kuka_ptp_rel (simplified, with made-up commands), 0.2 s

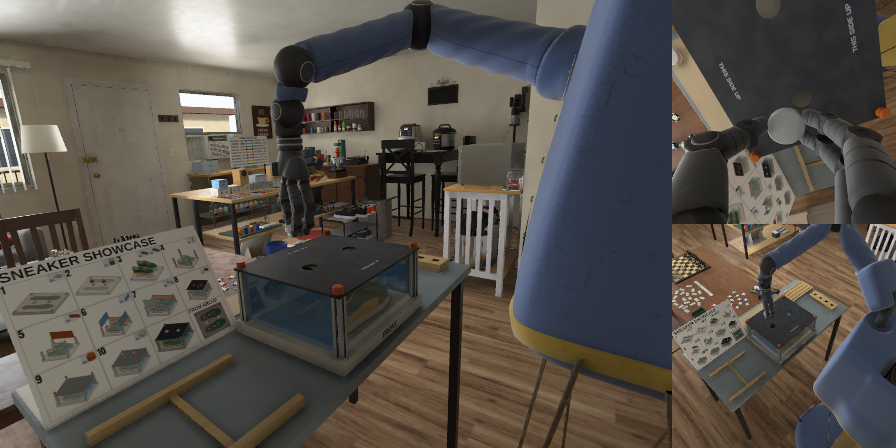R joints 117 17 -113 108 -68 19 21, 694 24 277, 0 1 -100, -93 37 0, 40, tips 0 -31 176, 15 32 178, -15 32 178. Torso joints 735. Base. Camera 55 610 476, 64 -74 -23, -76 -65 -4

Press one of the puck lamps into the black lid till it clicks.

PTP_REL {A1 -1.13, A2 0.73, A3 0.16, A4 3.63, A5 0.57, A6 -2.45, A7 2.76}
GRIP(25.6)
